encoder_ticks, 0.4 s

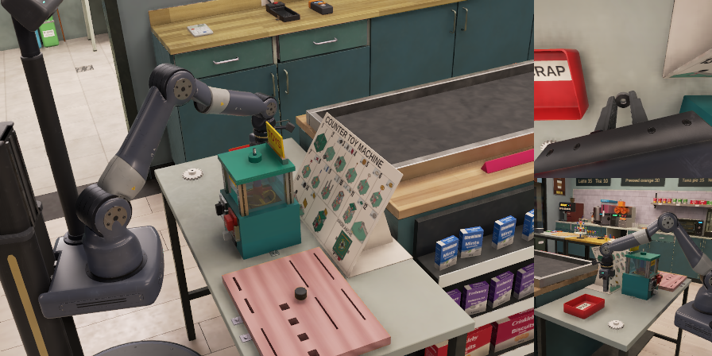R joints -35 49 64 0 67 5, 512 319 847, -1 -1 -100, 51 -86 0, 23. Torso joints 416. Base. Camera 376 -1390 1805, 7 87 -50, 99 -12 -7
1647,2611,2774,2046,2813,2103,23,416,0,0,2048

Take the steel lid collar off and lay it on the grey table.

1650,2673,2768,2046,2752,2100,0,416,0,0,2048
